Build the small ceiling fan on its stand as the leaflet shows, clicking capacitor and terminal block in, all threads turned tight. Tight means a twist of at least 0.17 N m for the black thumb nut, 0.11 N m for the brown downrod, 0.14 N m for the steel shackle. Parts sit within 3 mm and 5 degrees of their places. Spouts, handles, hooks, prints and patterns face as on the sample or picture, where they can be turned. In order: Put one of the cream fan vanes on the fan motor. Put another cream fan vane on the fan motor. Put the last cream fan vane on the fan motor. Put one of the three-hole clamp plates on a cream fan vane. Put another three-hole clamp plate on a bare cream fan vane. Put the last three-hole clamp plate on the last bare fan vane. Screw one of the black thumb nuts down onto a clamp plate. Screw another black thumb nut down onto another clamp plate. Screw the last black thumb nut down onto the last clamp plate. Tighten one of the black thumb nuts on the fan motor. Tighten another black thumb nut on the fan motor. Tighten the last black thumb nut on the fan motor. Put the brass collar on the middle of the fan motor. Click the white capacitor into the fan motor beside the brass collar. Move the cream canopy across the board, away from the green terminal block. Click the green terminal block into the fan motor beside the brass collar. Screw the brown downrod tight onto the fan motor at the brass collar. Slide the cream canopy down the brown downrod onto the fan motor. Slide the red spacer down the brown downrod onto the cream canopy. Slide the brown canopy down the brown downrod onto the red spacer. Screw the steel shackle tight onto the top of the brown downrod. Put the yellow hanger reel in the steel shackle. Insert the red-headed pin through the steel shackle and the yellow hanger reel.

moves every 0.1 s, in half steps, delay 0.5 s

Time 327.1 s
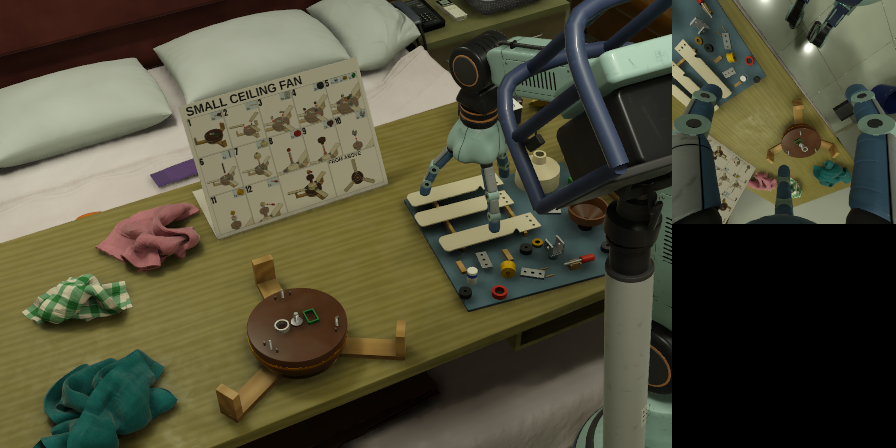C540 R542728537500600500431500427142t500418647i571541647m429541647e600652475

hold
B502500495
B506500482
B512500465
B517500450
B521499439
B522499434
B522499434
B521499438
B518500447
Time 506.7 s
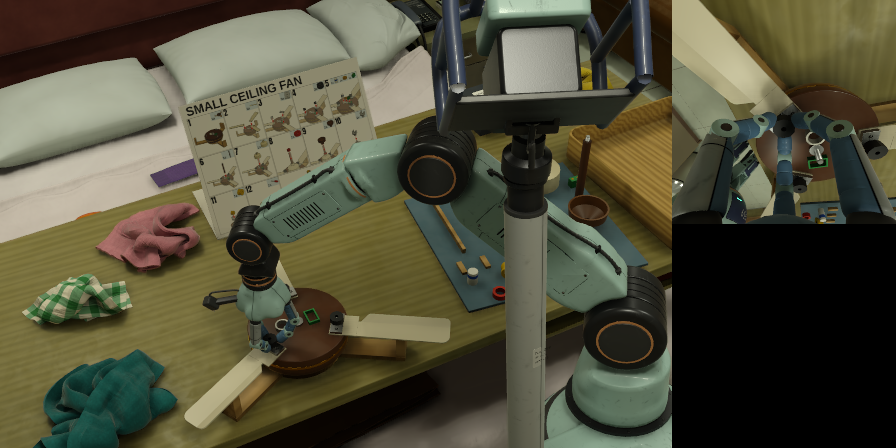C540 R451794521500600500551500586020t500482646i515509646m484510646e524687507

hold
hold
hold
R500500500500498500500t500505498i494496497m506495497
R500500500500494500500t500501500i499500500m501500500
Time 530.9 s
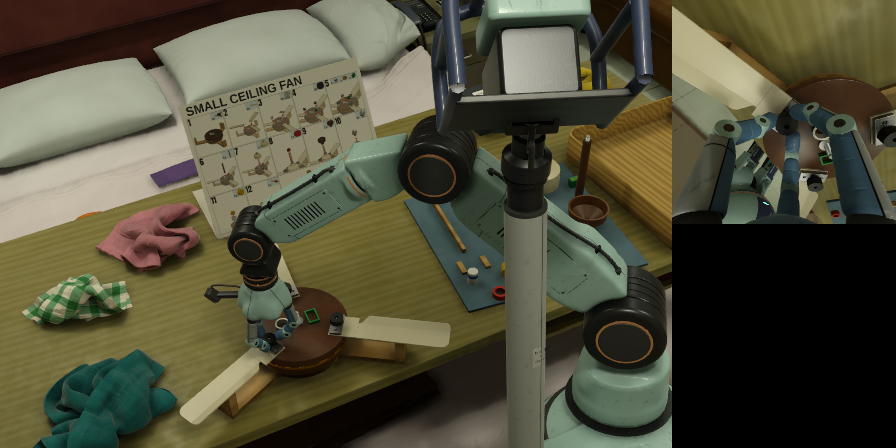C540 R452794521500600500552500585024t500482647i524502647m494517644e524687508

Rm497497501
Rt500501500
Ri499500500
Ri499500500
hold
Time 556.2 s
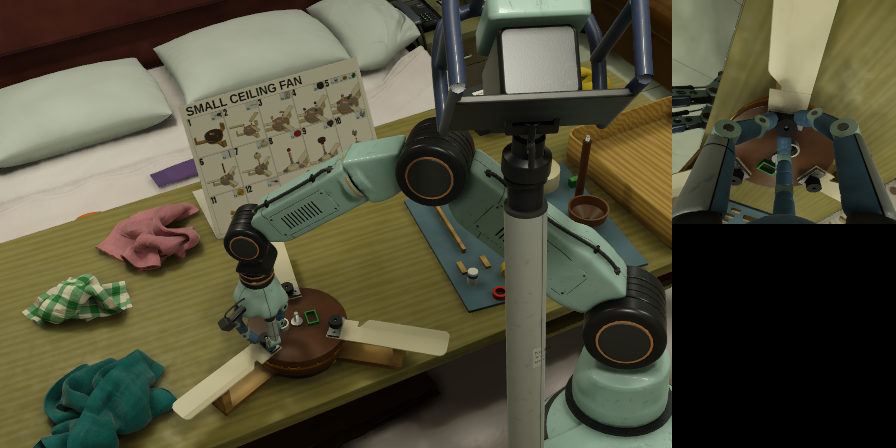C540 R450794522500600500467500595023t500484647i520511646m483510647e523688508

R499498502502578501500t500522486i462494477m523477479
R499498502502578501500i460498478m521477480
R499498502500572500500t501520488i458501478
R501498503500546500500t501518489i456504478m518476481
Rt501516490i455506478m516473481
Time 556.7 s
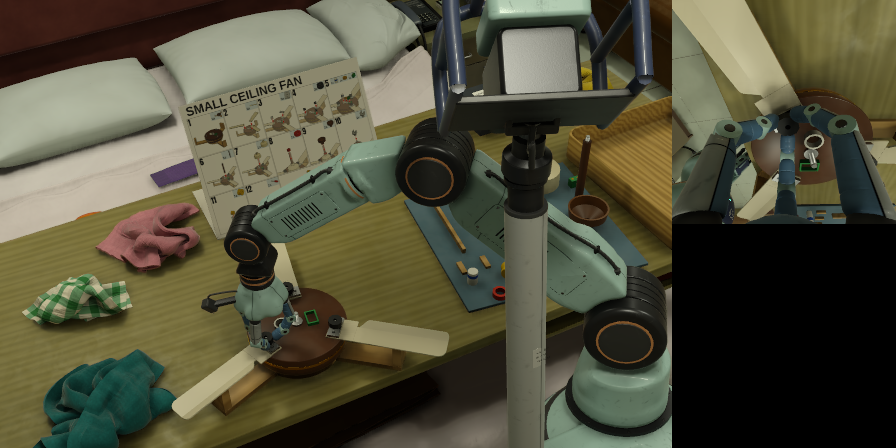C540 R450794521500600500537500593019t500486645i523502645m490512645e523689508

R501496503t502515490i454509477m515471480
Rt502515491i453511477m515470480
Rt502515490m515469479
Rt502511494i461503481m514478485
Rt500503498i488501497m504494497
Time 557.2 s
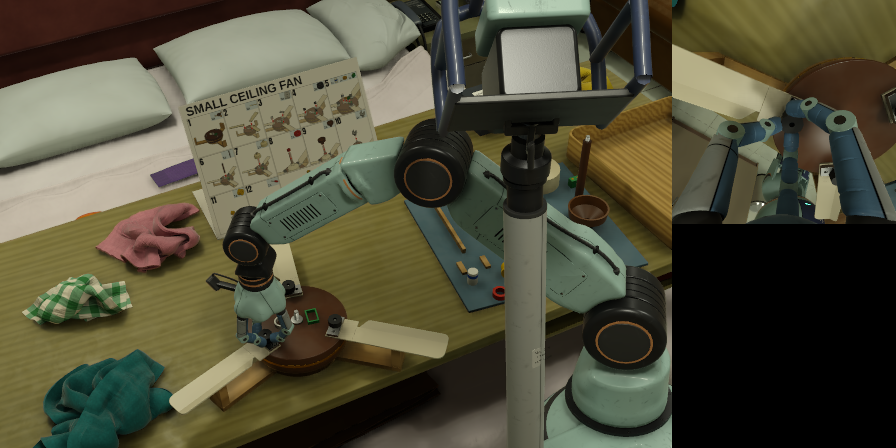C540 R450795521500600500580500559016t500491643i525495644m496513643e523689508

Rt500499500i501501500m500502500
Rt500497500i503502500m497502500
Rt500494500i502504500m494503500
Rt500487501i503510501m487503502
Rt500486502i500516502m486500503
Rt500491502i500516502
Ri497511502m494498502
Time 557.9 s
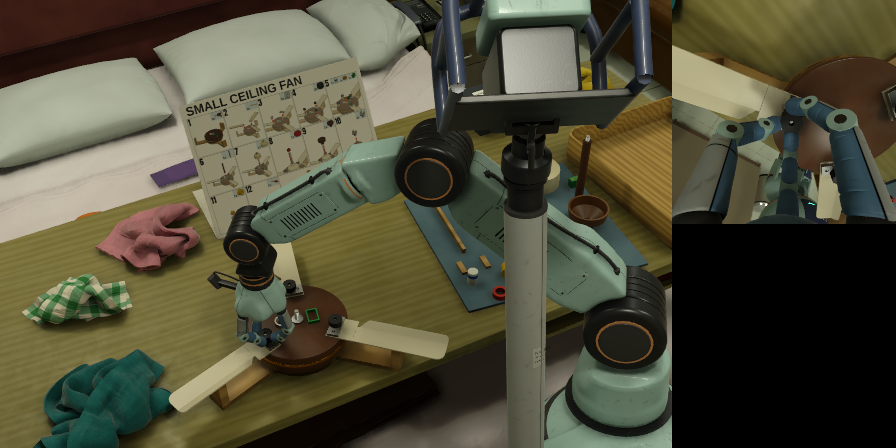C540 R450794521500600500581500559022t500488644i529495644m495514643e523689508

Ri496506501m497499501
Ri496503500
Rm499499500
hold
R500498500i499499500
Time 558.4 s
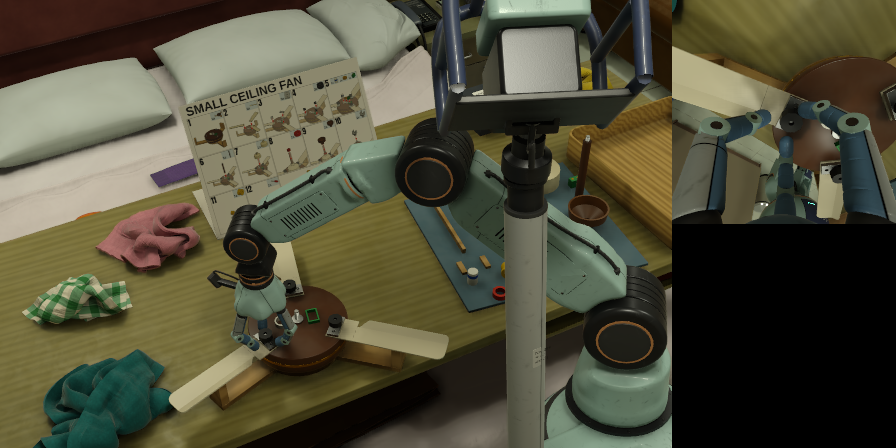C540 R450794522500600500581500559039t500474646i530512646m480514646e523688508

R500488500
R500476500
R500470500
R500474500i498499499
R500484500i496498499
Ri497498500
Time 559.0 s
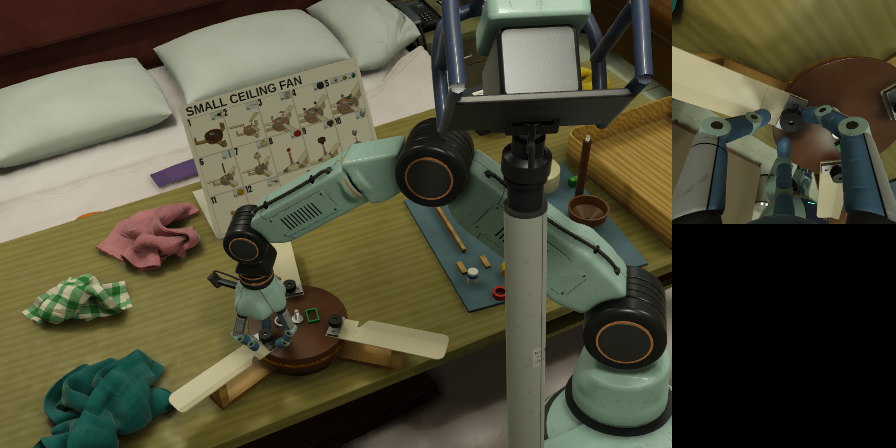C540 R450793522500600500581500559039t500474646i527515647m478513646e523688508

hold
hold
Rt500499501m499501501
Rt500490504i508505503m491505503
Rt500472506i524514505m475514505
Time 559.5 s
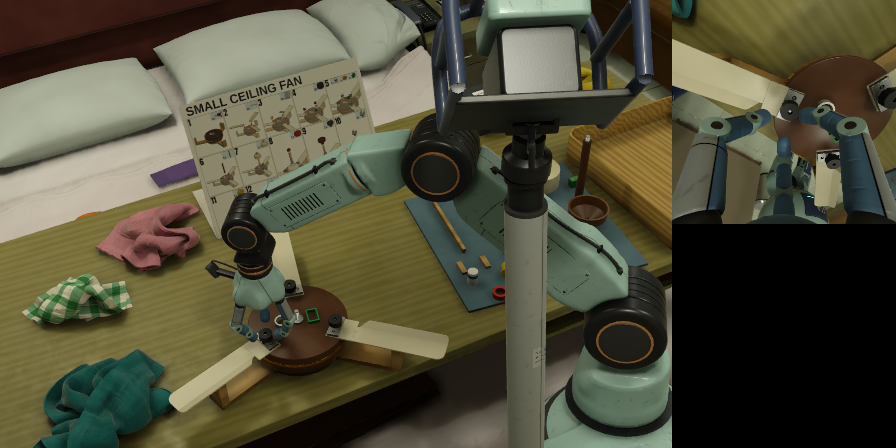C540 R450788522500600500581500559036t500474646i523513646m478513646e525686507

Rt500459503i539523502m461523502
Rt500457497i540523497m460523497
Rt500471495i528516495m472516495
Rt500482496
Rt500492498
hold
R504498501t500508499i494497499m506497499
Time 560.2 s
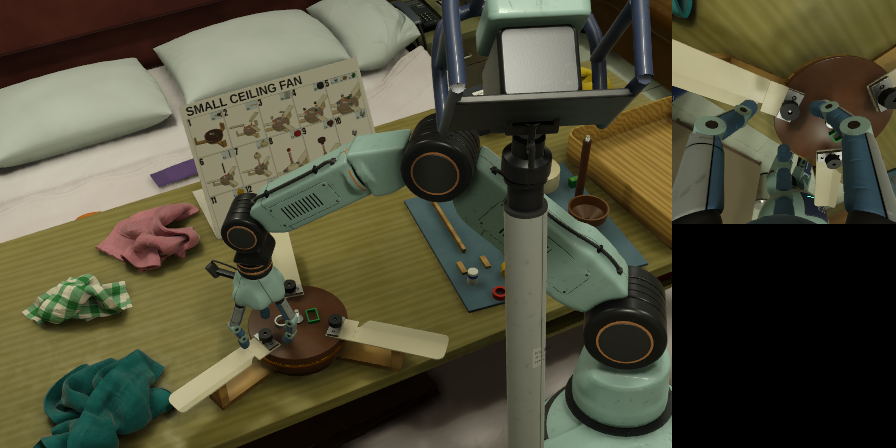C540 R450788522500600500581500559101t500441652i551529652m450529652e525686507

R518496509t500513500i490494500m510494500
R537492521500498500500i491495499m509495499
R557488534500496500500t500510499i491495499m509495499
R575484543500496500500i491495500m509495500
R588480548500496500500t500505500i490494500m510494500
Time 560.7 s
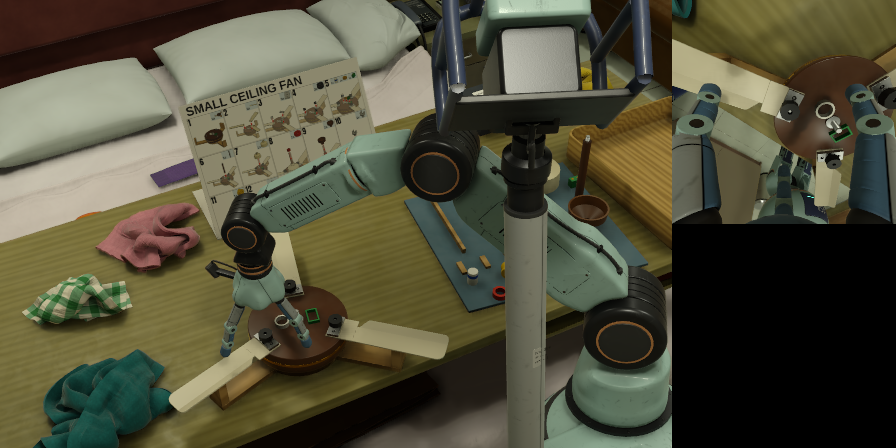C540 R450788522500600500581500559142t500417647i571541647m429541647e525686507

R595478553t500506500i489494500m511494500
R595478553500498500500t500507500i490494500m510494500
R595480553501496498500t500508500i490494500m510494500
R593480553t500508500i489494498m511494498
R589480551499498497500t500508500i490494495m510494495
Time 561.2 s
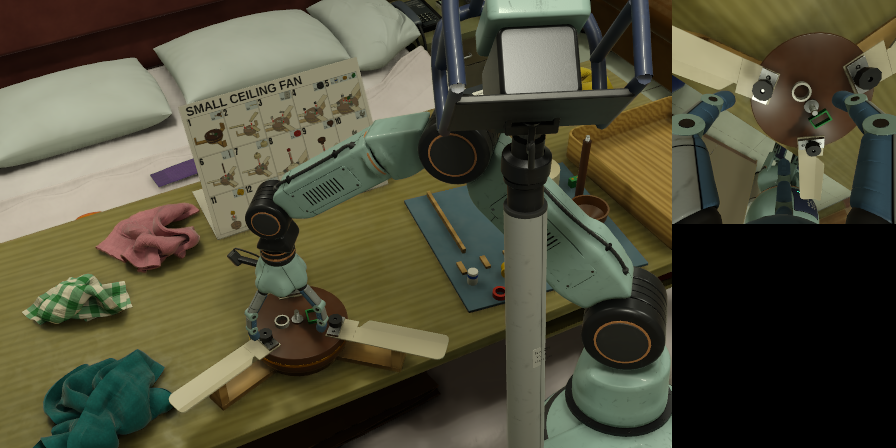C540 R464785530499600501579500561113t500434646i555532647m445532647e537676511

R588480550t500509500i490494491m510494491
R589482551500498500500t500509500i488493488m512493488
R588482548500496500500t500511496i490494491m510494491
R586482548501496498500t500512492i491495495m509495495
R582488548t500512489i498499498m502499498
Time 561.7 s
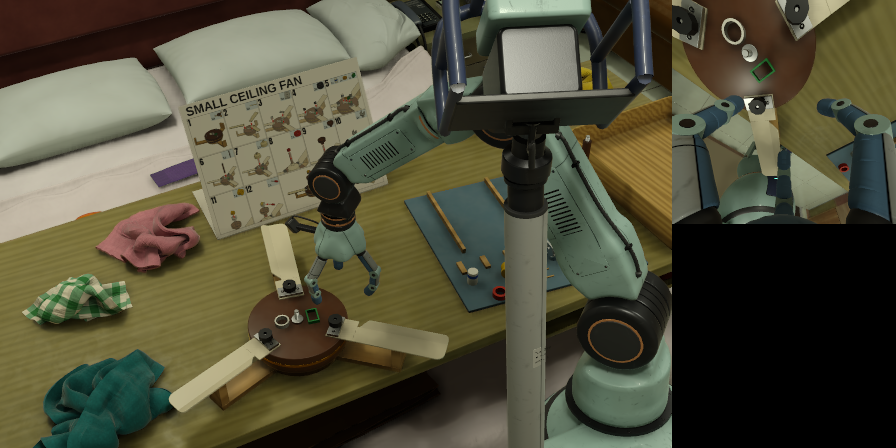C540 R490779544499600501578500563082t500445647i540523646m460523646e554666514

R582500548501498498500t500512490i497498499m503498499
R579516545t500510493
R577528544501498498500t500508497i498499500
R578534542501496498500t500499502i496498498m504498498
R576534541t500503500i487493493m513493493
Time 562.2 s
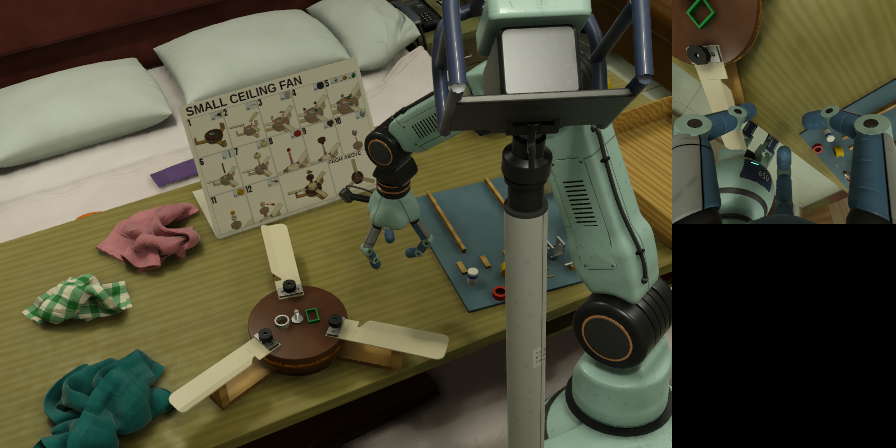C540 R513775558499600500576501565048t500461641i524514633m476514633e568661513

R574534541500498500500t500499499i500500501m500500501
R573532543501498498500t500506497i499499500m501499500
R572532542501498498500t500501499i506504503m494504503
R572532540501498498500
R570530539i503502501m497502501
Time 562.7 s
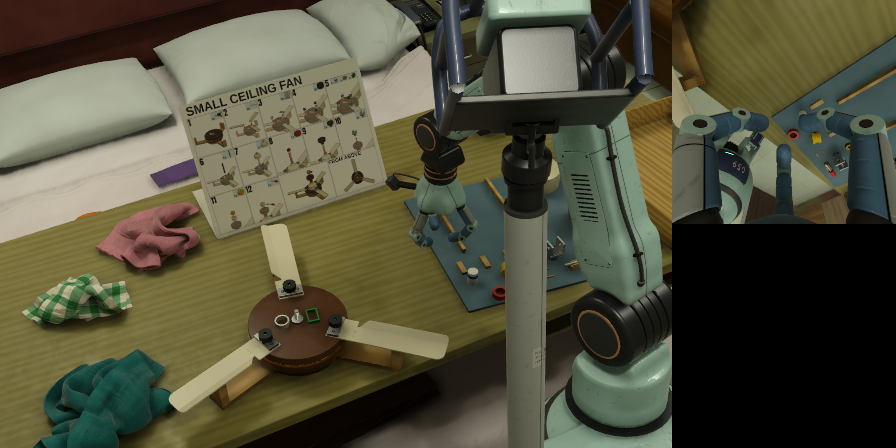C540 R535781570499600500574500567035t500472634i521512632m479512632e572661518

R570532539500496500500m498501501
R569530538
R569530538503498499500
R568530536503498499500
R562528534
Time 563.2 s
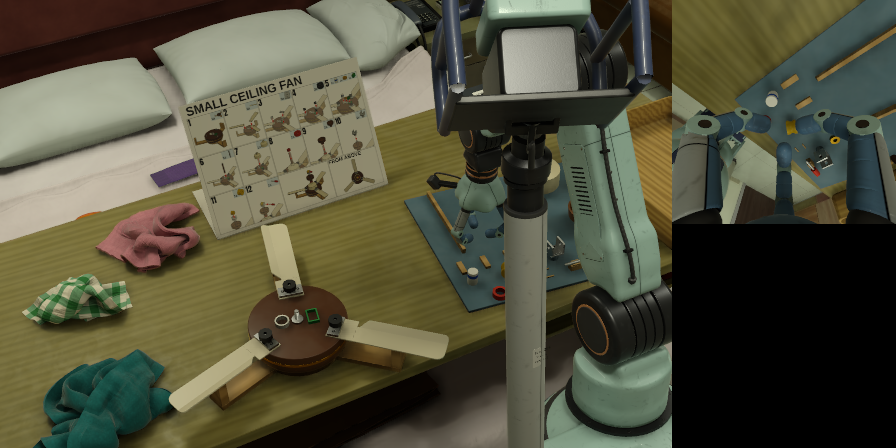C540 R554789582500600500573500568033t500475632i521512632m479512632e576665527

R556526531500498500500
R552522527
R544518524501498498500
R539516520501496498500
R528514516
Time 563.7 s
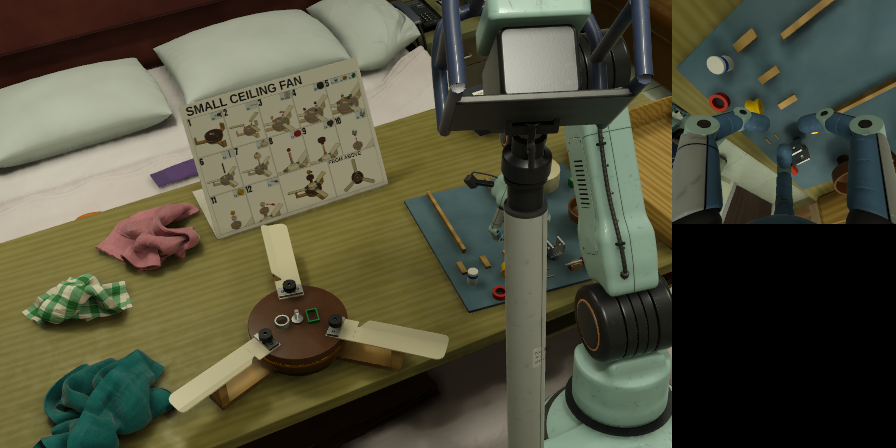C540 R573798592499600500571500570035t500474632i521513632m478513632e581670538

R520510510
R510504506
R506502502500498500500
hold
R500500500
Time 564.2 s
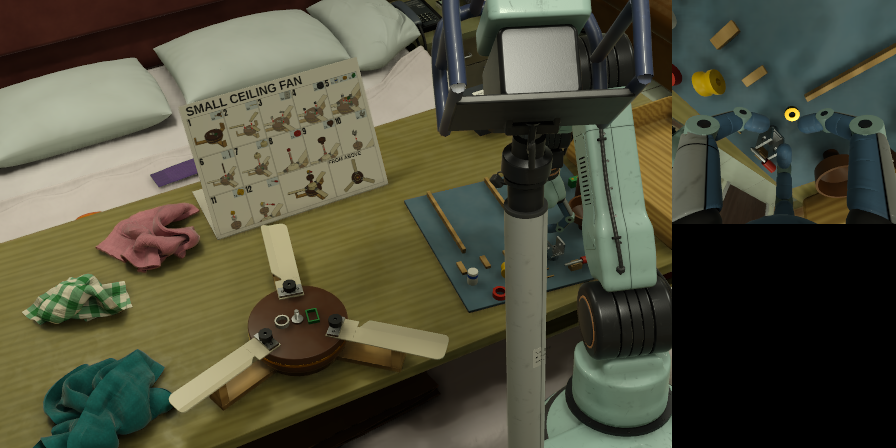C540 R585803599499600500569501572035t500474632i521513632m478513632e586675544

hold
hold
hold
R500510500
R498520499
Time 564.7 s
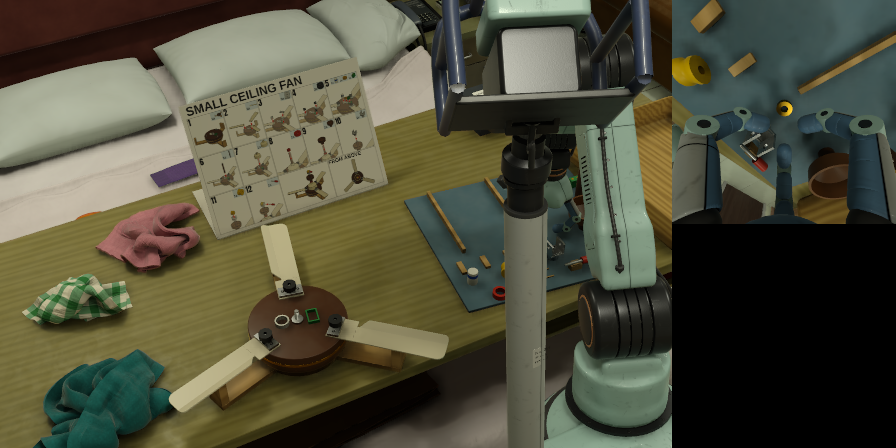C540 R587804600499600500569500573035t500474632i521513632m478513632e587676545

R497530501503500499500
R499534502
R501534498
R500528500
R500522500
R500514500
hold
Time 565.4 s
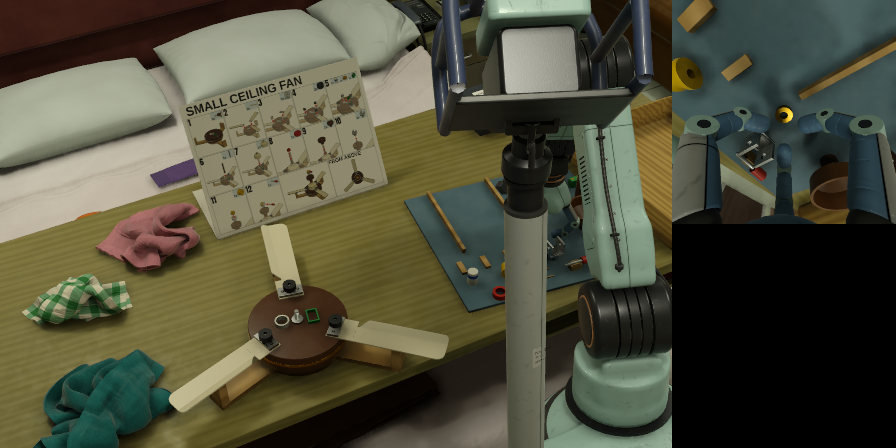C540 R587810600500600501569499573035t500474632i521513632m478513632e586679548

R500502500
hold
hold
Rt500506500i496498500m504497500
hold
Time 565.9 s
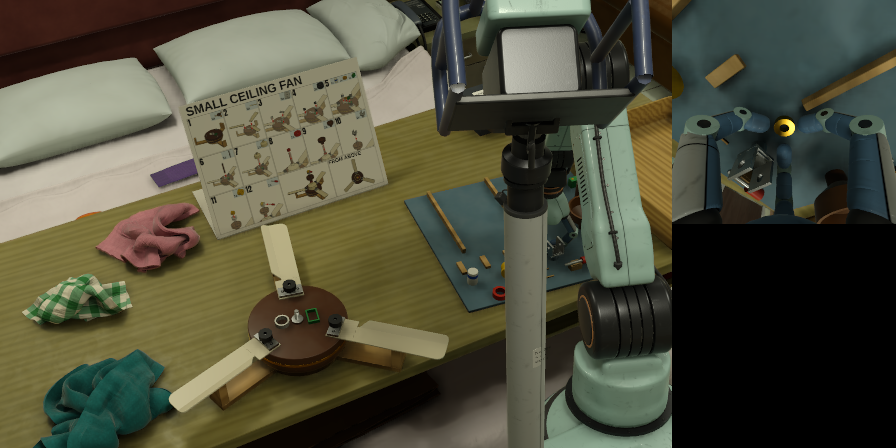C540 R587815600500600501569499573035t500474632i521513632m478513632e586682551

Ri496498500
Rt500503500i496497500m504498500
Rt500503500i496497500m504498500
Rt500500501i501500500m504498500
Rt500498500i501500500m504498500
Rm504498500
Rm504498500
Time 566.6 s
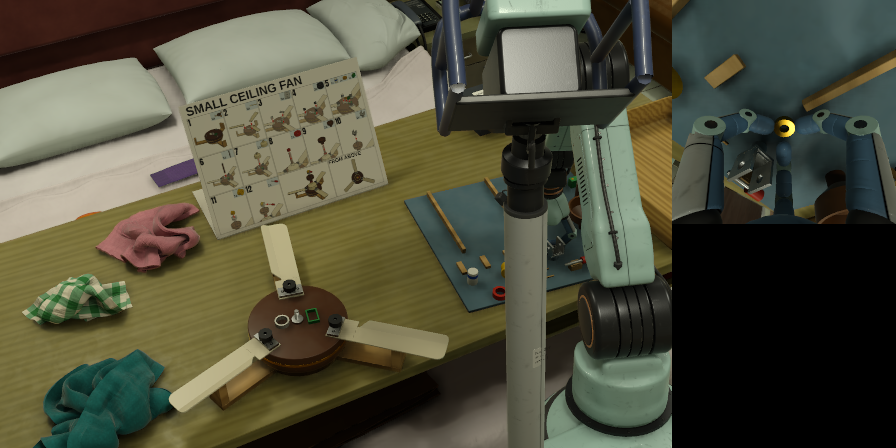C540 R587815600500600501569499573025t500480632i518511632m482510632e586682551

Rm504497500
Rm504497500
Rm504497500
Rt500503499i498499499m502499498
Ri496498498m502499497
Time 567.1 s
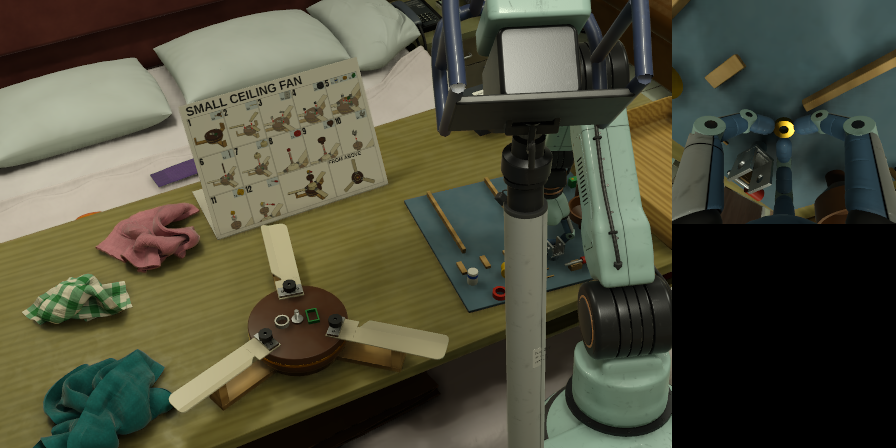C540 R587815600500600501569499573021t500479633i517510633m487507633e586682551

Ri497498498m501500498
Rt500503499i496498498
Rm502500500
hold
Rm502499499
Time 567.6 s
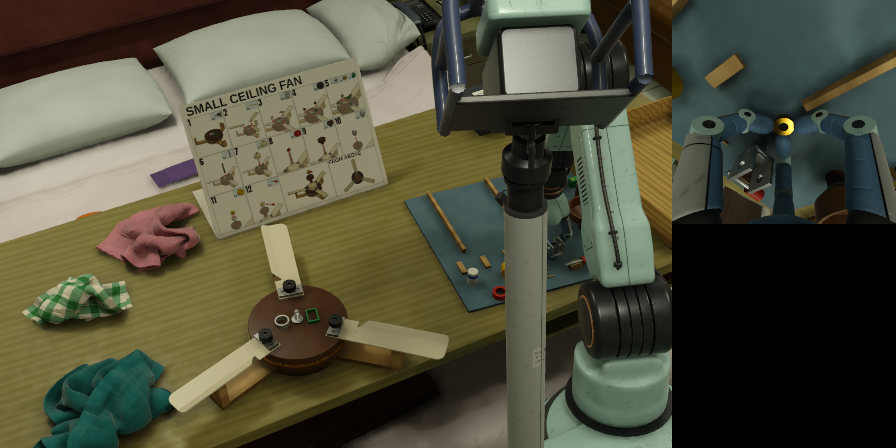C540 R587815600500600501569499573018t500480633i518510633m491505632e586682551

R500498500
R500480500
R494460498
R469448485500494500500
R442448472500488500500
R414460457498484499500
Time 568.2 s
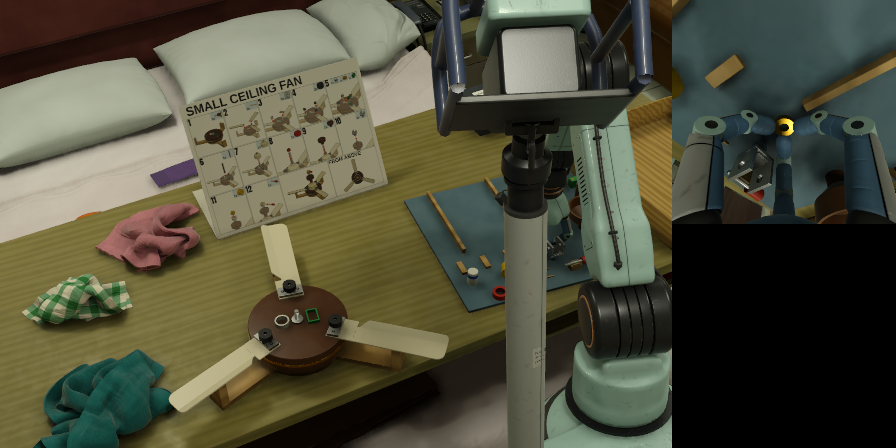C540 R587815600500600501569499573017t500481633i516510632m491505632e586681551

R395474449498482499500
R386484446500482500500
R387486444499484502500t500503498
R387486444499484502500i496497498m502499499
R387486444499482502500m503499499
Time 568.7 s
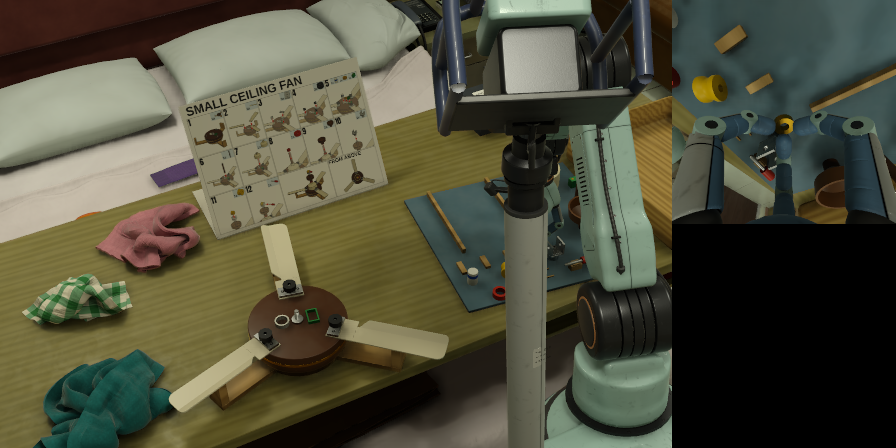C540 R575803595500600501563499578016t500481633i516510632m491505632e581673541

R384484445499482502500
R386484446499482502500t500503498
R386486446499482502500i495496497
R386486446499482502500
R387486444497482501500
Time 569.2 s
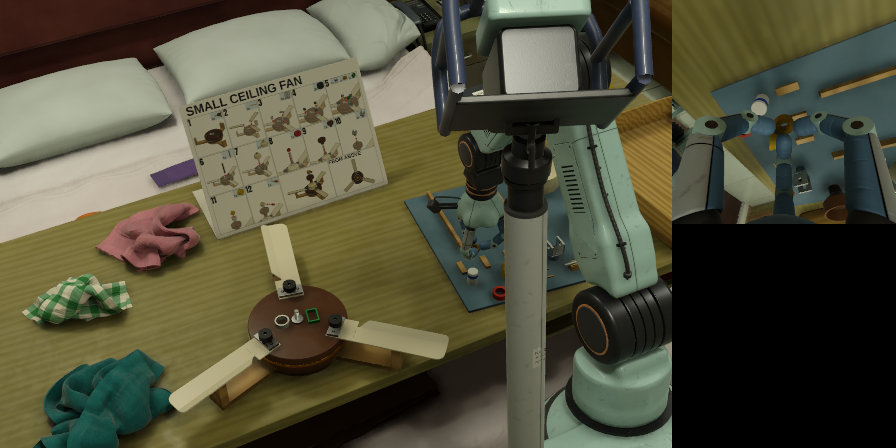C540 R545799579500600502549499587016t500481632i516510632m492505632e569669531

R387486444497484501500
R387486444499484502500
R388486446499482502500
R388486446499482502500
R389486444499482502500
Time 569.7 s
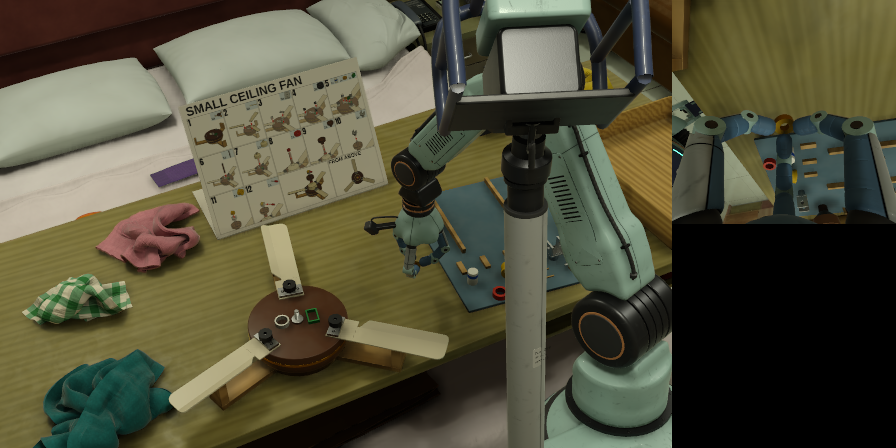C540 R515795564500600501534499594016t500481632i516510633m492505632e558669524

R394486447499482502500
R405488453499482502500
R421492462499484502500i496497497m501499499
R437498470499484502500t500502499
R462510482499488502500
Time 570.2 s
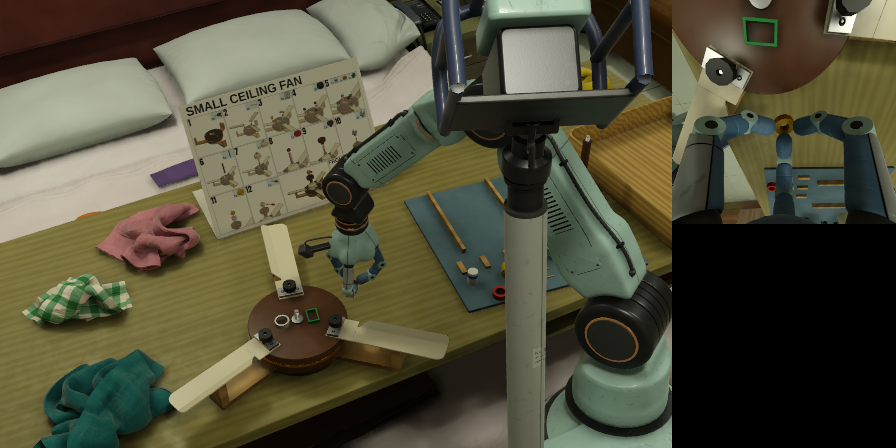C540 R484791548500600501518499598016t500481632i516510633m492505632e544674518

R482518491500494500500
R494514498500498500500i497498498
R498506499499498502500
hold
hold
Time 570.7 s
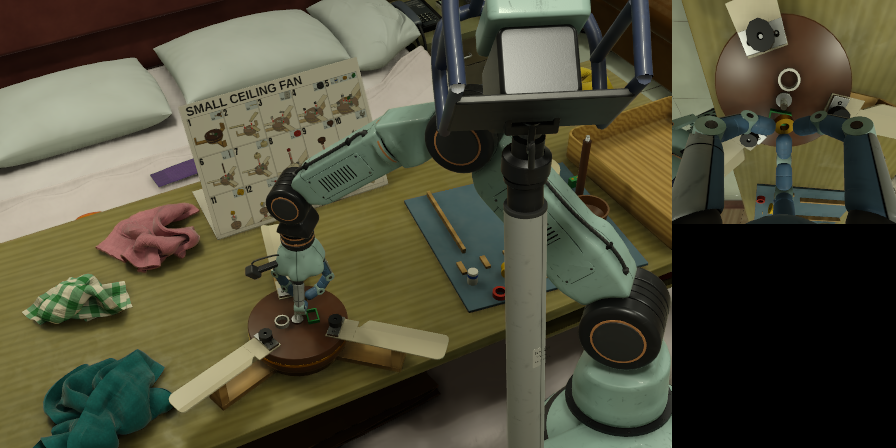C540 R465790538499600501504499600016t500481632i516510632m491505632e534680515

hold
hold
hold
R500502500504500495500
R498502499507500492500
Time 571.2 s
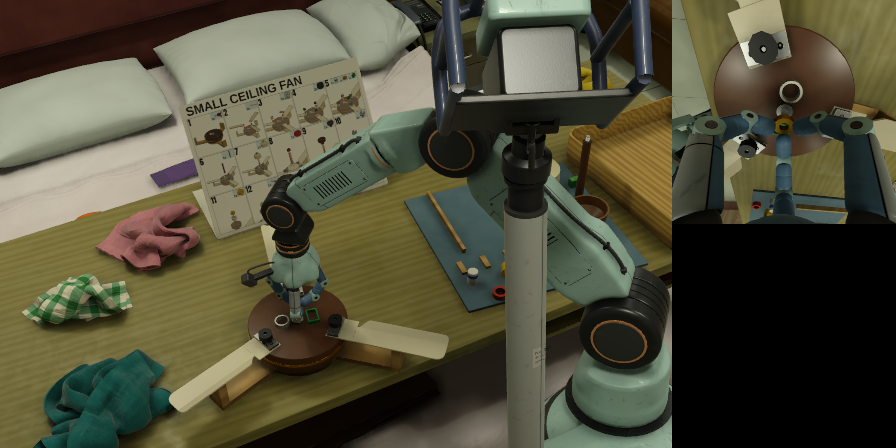C540 R464792538499600500502500600016t500481632i516510632m491505633e533681515

R496500499508500490500
R498500499508500490500
R500504500507500494500
R500508500
R500510500
R500510500
R500512500
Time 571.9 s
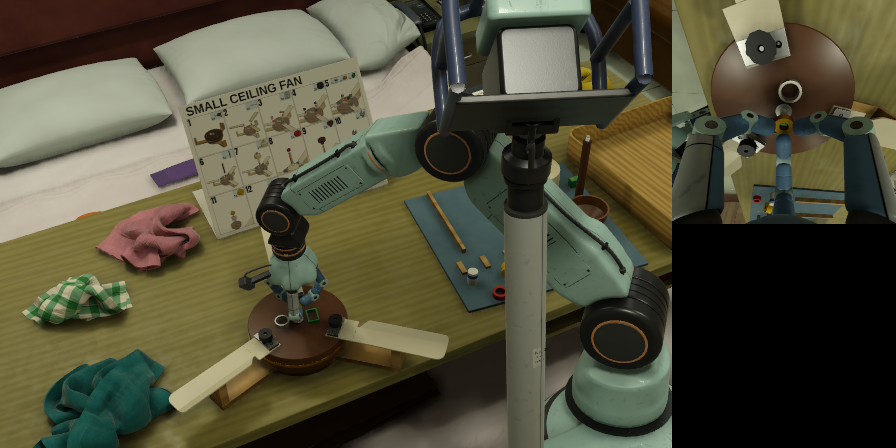C540 R464792538504600505502495600016t500481632i516510632m491505633e530683513

R500512500
R500514500
R500514500
R500512500
R500508500
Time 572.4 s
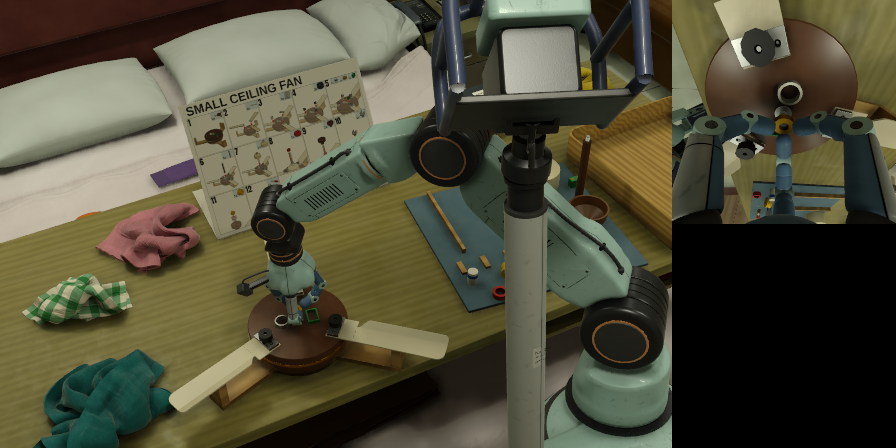C540 R464794538506600508502492600016t500481632i516510632m491505633e529685513

R500504500
hold
hold
Rt500501499i499499499m501500499
Rt500501500i499500500m501500500
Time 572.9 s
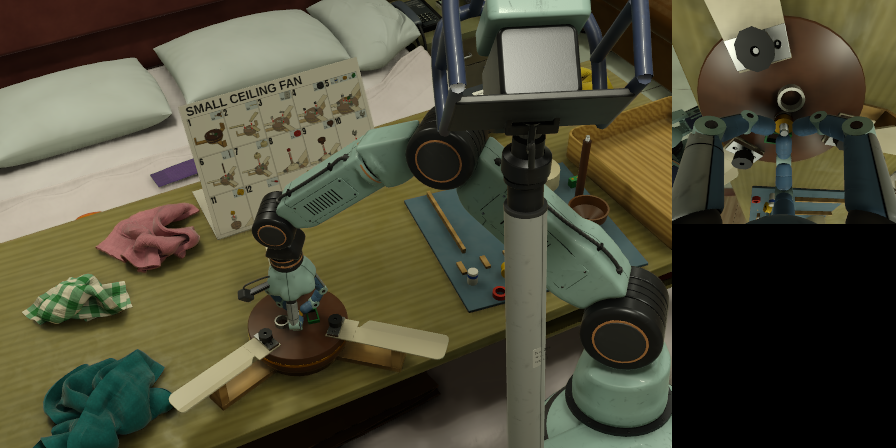C540 R464797538506600508502492600016t500481632i516510632m491505633e528686514

Rt500498500i502501500m498501500
Rt500495500i504502500m496502500
Ri505502500m494503500
Rt500498500i502501500m491505500
hold
Rm495503500
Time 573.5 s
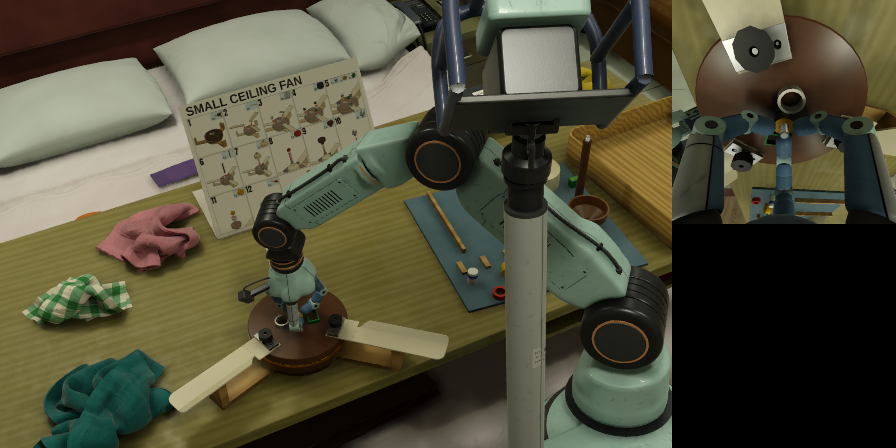C540 R464798538506600508502492600016t500481632i516510632m491505633e528686514

hold
Rm499501500
hold
hold
R500484500
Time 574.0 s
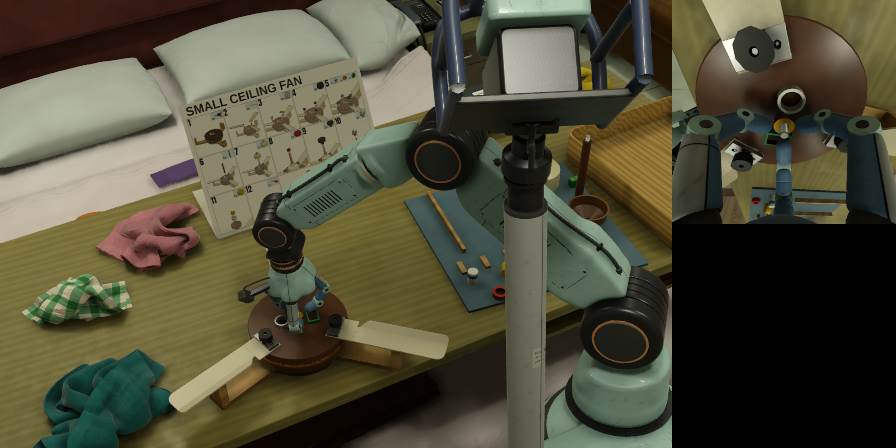C540 R464798538506600508502492600029t500477632i519512632m482510632e528686514

R500468500
R500458500
R500462500
R500476500
hold
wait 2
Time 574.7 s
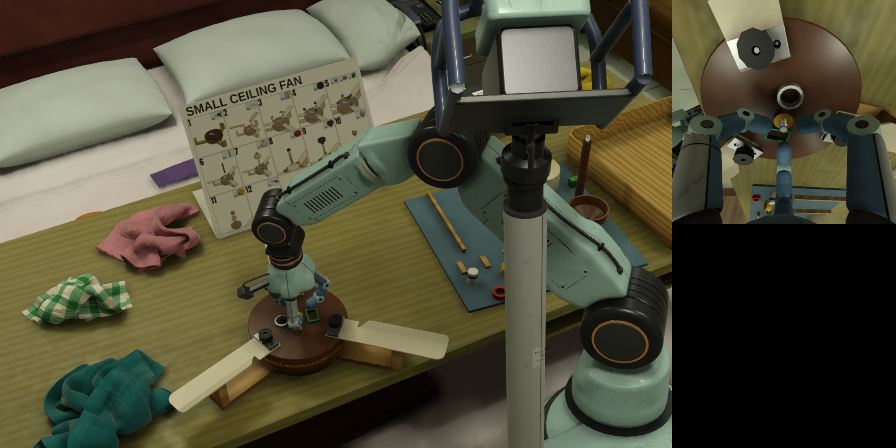C540 R464793538506600508502492600029t500477632i519512632m481511633e530684513

Rt500498503i502501503m498501503
Rt500486511i513507511m487508511
Rt500468515i532518516m468518516
Rt500450512i544525512m456526512
Rt500459505i539522504m461523504
Rt500472498i524514498m476514497
